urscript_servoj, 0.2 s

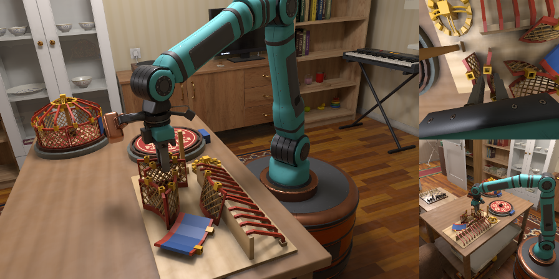R joints 15 10 100 1 70 20, 722 -171 88, 0 1 -100, 58 81 0, 21. Base. Camera 1317 313 489, -80 -45 -40, -47 88 -6
servoj([0.2698, 0.1660, 1.7465, 0.0154, 1.2217, 0.3450])
rq_move(206)
set_base([0.000, 0.000, 0.0000])

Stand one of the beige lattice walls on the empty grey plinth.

servoj([0.2688, 0.1662, 1.7461, 0.0146, 1.2223, 0.3463])
rq_move(254)
set_base([0.000, 0.000, -0.0003])
